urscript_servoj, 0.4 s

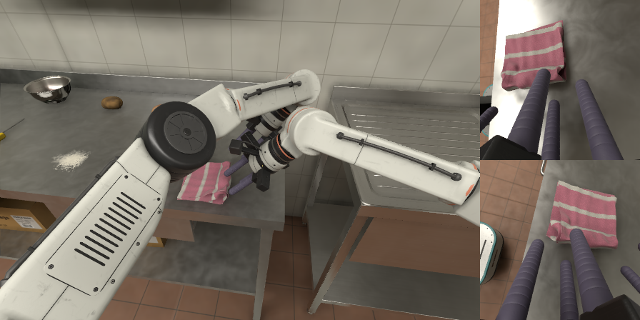R joints 89 34 96 104 -61 -67 113, 580 87 957, 7 64 -76, 44 67 60, 42. L joints 106 -9 51 37 -16 -145 8, 717 97 956, -15 63 -76, 99 14 -8, 41. Torso joints 651. Camera 141 11 1418, 75 11 -65, 14 -99 0
servoj([1.5510, 0.5950, 1.6822, 1.8164, -1.0608, -1.1623, 1.9748]) # right
rq_move(163) # right
servoj([1.8464, -0.1612, 0.8932, 0.6410, -0.2776, -2.5322, 0.1376]) # left
rq_move(165) # left
set_torso([0.651])

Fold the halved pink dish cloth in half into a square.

servoj([1.5515, 0.5943, 1.6817, 1.8167, -1.0618, -1.1620, 1.9761]) # right
servoj([1.9314, -0.0291, 0.9298, 0.8407, -0.3629, -2.4016, 0.1174]) # left
rq_move(154) # left
